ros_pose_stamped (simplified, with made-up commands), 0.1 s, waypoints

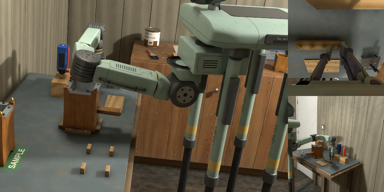R 501 -383 72, 0 0 -100, -26 -97 0, 24. Base. Camera 743 1423 816, -24 -89 -39, -97 21 10
pose: {position: {x: 0.5007, y: -0.3829, z: 0.0723}, orientation: {x: 0.991, y: -0.132, z: 0.000, w: 0.001}}
gripper: {position: 0.0236}
base: {forward: 0.0000, left: 0.0000, turn_left: 0.000}

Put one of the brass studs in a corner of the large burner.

pose: {position: {x: 0.5018, y: -0.3818, z: 0.0551}, orientation: {x: 0.991, y: -0.131, z: 0.000, w: 0.002}}
base: {forward: -0.0003, left: 0.0000, turn_left: 0.000}
